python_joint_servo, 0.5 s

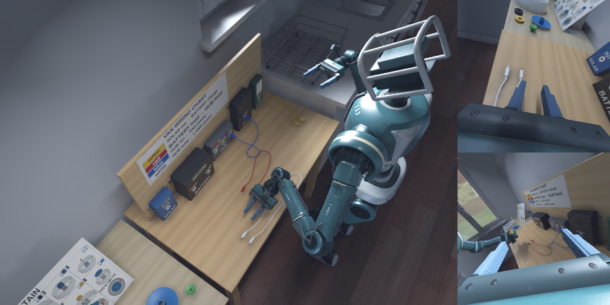R joints 9 17 15 140 -94 83 -12, 365 -128 336, 42 90 -16, 87 -44 -23, 110. L joints -13 54 -16 126 -7 -107 -67, 319 465 78, 22 77 -60, 98 -18 12, 32. Torso joints 452. Base. Camera -8 919 1314, 39 -44 -81, -81 -58 -7
right.servo_j([0.150, 0.294, 0.268, 2.441, -1.637, 1.447, -0.213])
right.gripper.move(0.110)
left.servo_j([-0.225, 0.940, -0.281, 2.202, -0.124, -1.864, -1.175])
left.gripper.move(0.032)
torso.move(0.452)
base.move(0.000, 0.000, 0.000)

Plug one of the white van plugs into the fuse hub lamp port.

left.servo_j([-0.213, 0.931, -0.287, 2.132, -0.078, -1.920, -1.215])
